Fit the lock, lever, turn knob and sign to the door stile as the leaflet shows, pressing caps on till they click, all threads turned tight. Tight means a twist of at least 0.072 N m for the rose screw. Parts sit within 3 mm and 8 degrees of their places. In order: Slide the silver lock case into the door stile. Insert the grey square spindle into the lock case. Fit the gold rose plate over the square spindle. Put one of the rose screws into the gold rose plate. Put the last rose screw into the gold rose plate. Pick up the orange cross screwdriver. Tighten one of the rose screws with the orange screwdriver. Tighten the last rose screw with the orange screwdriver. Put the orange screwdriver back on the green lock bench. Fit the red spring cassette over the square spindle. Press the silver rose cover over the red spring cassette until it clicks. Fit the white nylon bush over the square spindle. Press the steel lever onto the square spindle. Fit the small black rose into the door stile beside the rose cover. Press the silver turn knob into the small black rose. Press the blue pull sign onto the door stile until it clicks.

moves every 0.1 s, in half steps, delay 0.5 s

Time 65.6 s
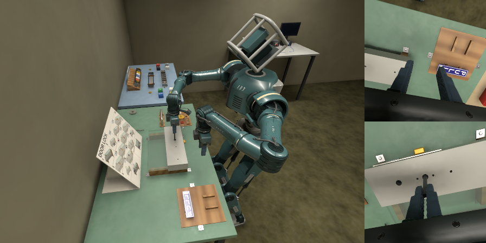C537 R486687476500600500512500401007e505633548 L523670417500600500513500401042e572620360

R500510500
R500510500
R500510500
R500510500
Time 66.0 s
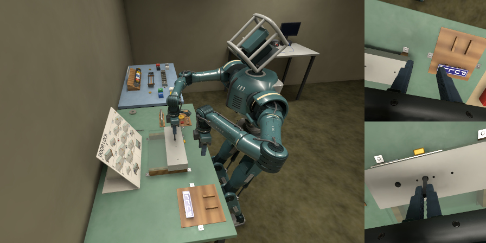C537 R486689476500600500512500401007e505634548 L523670417500600500513500401042e572620360

R500510500
R500510500
R500510500
R500510500
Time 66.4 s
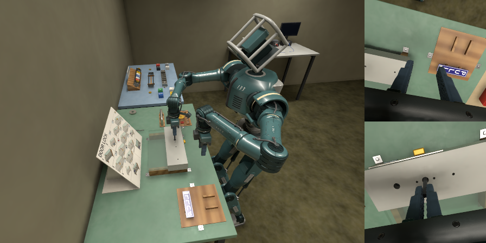C537 R486691477500600500512500401007e506635548 L523670417500600500513500401042e572620360

R500510500
R500510500
R500510498
R500508498
